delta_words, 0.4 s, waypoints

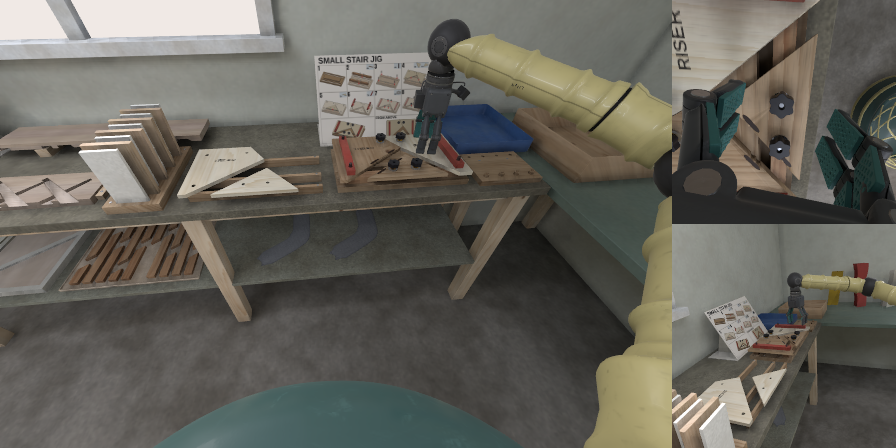R 248 365 694, 0 100 0, -13 0 -99, 82. Base. Head -2 45. Camera 494, 0 71 71, 100 0 0

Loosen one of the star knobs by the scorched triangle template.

R left 5 down 32 away 1 cw 8 close 33 B500500500
